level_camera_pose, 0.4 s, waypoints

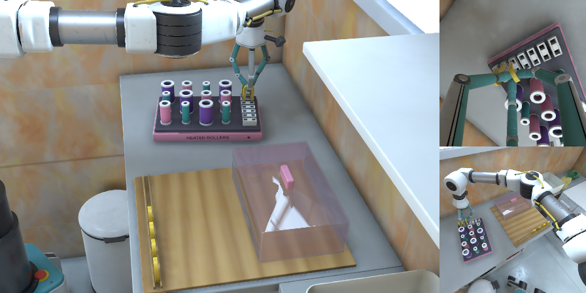R 84 741 1349, -1 99 17, -85 8 -52, 6, tips 0 -8 199, 12 6 199, -6 2 199. Base. Camera 1678, 0 58 82, 100 0 0
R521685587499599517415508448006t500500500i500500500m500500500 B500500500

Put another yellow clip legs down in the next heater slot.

R521686587498598520415509449000t500502499i494496498m504500499
